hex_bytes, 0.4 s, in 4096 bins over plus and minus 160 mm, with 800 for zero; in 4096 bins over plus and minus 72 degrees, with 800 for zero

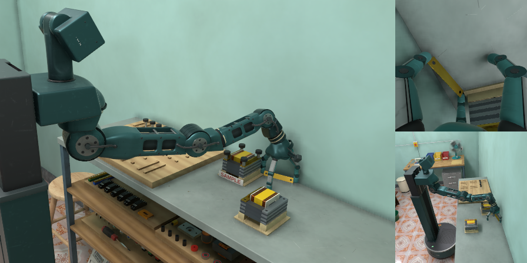R 319 648 1229, 1 100 0, -100 1 0, 124, tips 0 -73 153, 57 33 154, -63 36 153. Base. Camera 665, 2 36 93, 100 -5 0

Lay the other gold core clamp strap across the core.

8008008008008008004268008008008128067FF8047E47FE800800800
